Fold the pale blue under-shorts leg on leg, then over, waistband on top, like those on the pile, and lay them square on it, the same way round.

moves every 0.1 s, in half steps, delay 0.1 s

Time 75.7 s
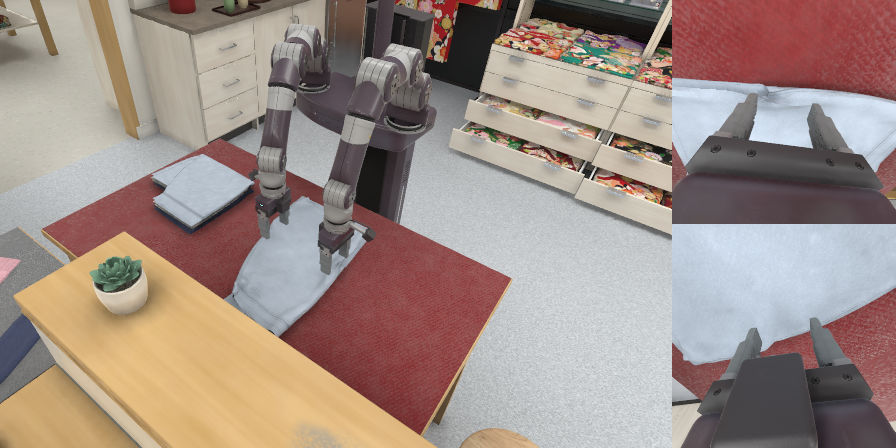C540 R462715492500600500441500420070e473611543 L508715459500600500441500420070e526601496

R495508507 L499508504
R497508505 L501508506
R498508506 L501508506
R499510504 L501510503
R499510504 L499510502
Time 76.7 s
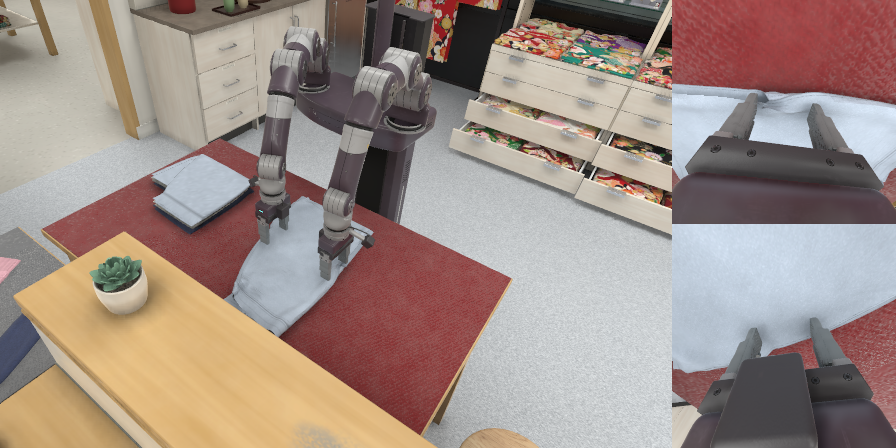C540 R462721493500600500441500420070e472615543 L508721460500600500440500420070e526606495

R499504502 L499504502
R501504503 L499504502
R501504503 L499504504
R501506503 L501504503
R501506503 L501506503
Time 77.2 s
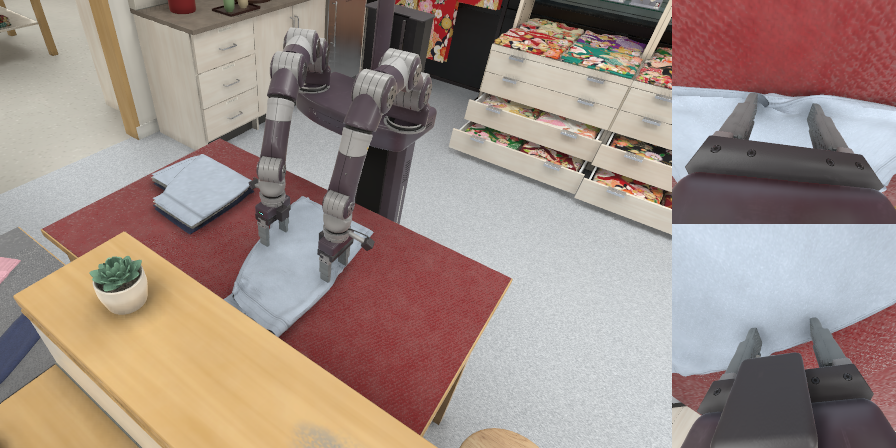C540 R462723493500600500441500420070e472617542 L508723460500600500440500420070e525607495

R501506503 L499506502
R499504502 L501506503
R499496502 L501498503
hold
hold
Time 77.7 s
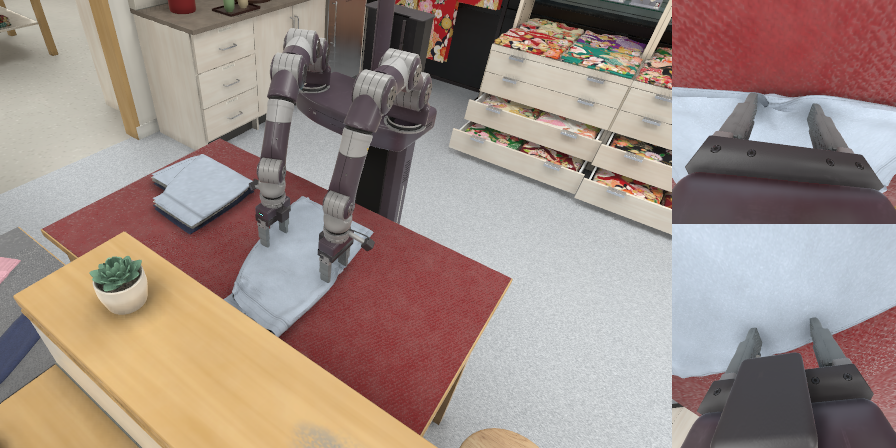C540 R462724493500600500441500420070e472618542 L508723460500600499440500420070e525608494

hold
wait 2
R501500503
R501502503 L501502503
R499504502
R499506502 L501502503
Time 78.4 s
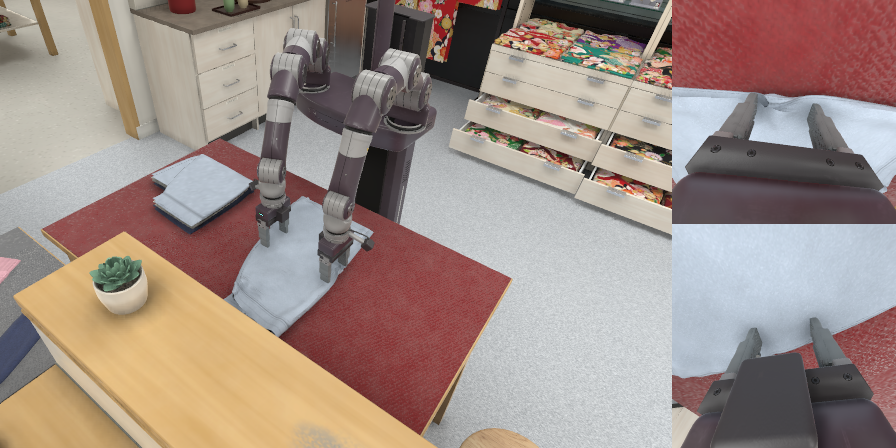C540 R462724493500600500441500420070e472618542 L508723460500600500440500420070e525608494

R501506503 L501504503
R501506503
hold
L501504503
R499506502500500500493 L501504503501500498493
hold
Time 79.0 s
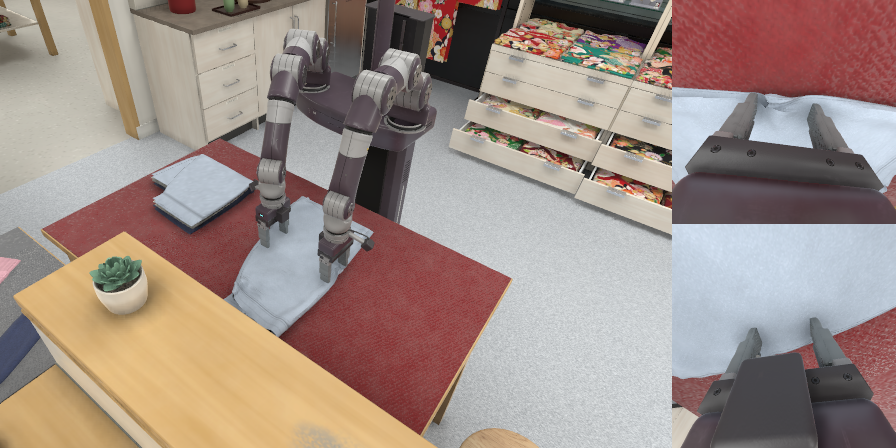C540 R462724493500600500441500420070e472618542 L508723460500600499440499420070e525608494

hold
hold
R501506503500500500495 L501506503500500500495
hold
L502504504
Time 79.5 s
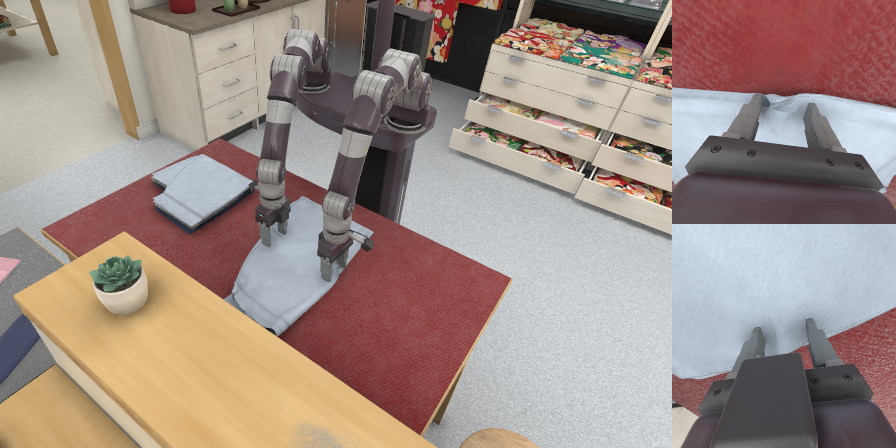C540 R462724493500600500440500420059e472619542 L508723459500600499440499420059e525608494

R501504503
R501504503500500500494 L502504504501500498494
hold
R499506504
hold
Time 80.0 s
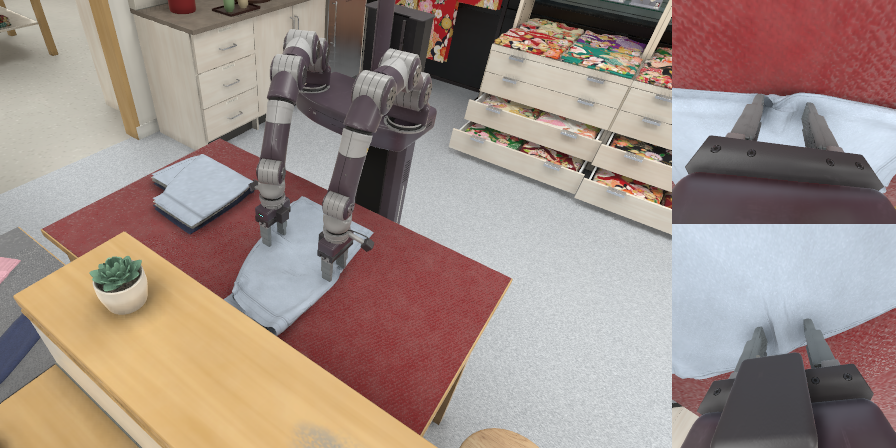C540 R462724493500600500440500420054e472619542 L508723459500600499440499420054e525608494

R499504504500500500495 L501504506500500500495
hold
R501506503 L501504503
L501504503501500498500
R501506503500500500494 L501504503501500498494
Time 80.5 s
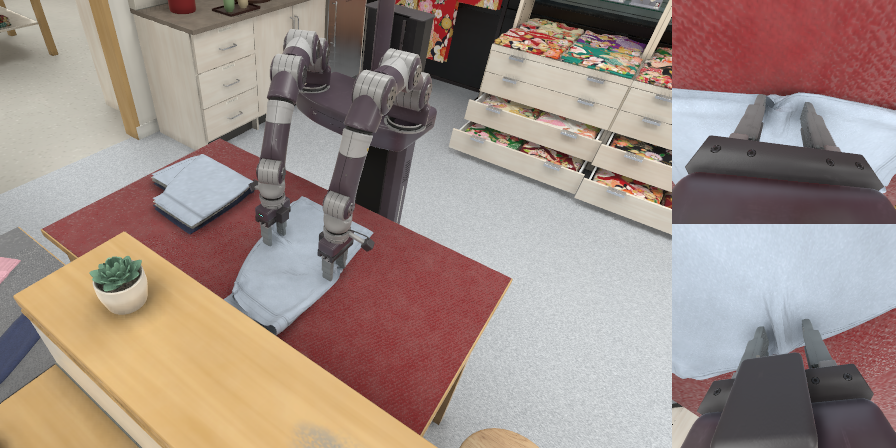C540 R462724493500600500440500420050e472618542 L508723459500600499440499420049e525608494

hold
R499504504
hold
R501506503500500500495 L501506506500500500495
hold
L502504504
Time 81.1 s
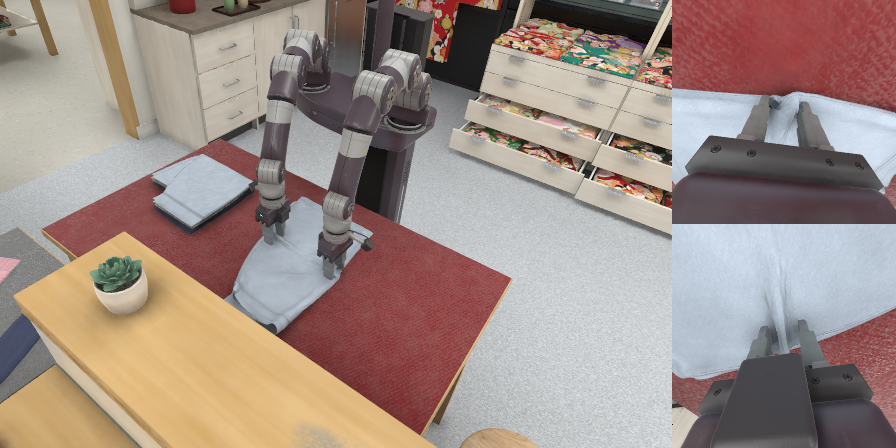C540 R462724493501600500440500420040e472618542 L507723459500600499440499420040e525608494

hold
R499506504500500500494 L501504503501500498494
hold
hold
L501506506
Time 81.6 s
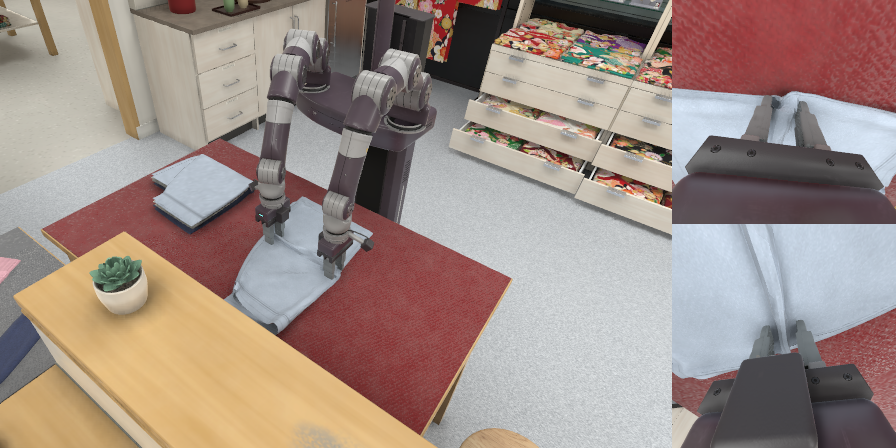C540 R462724493501600500440500420034e472618542 L508723459500600499440499420034e525608494

R501504503500500500495 L501506506500500500495
L502504504
R499506502
hold
R501506503500500500494 L501504503501500498493
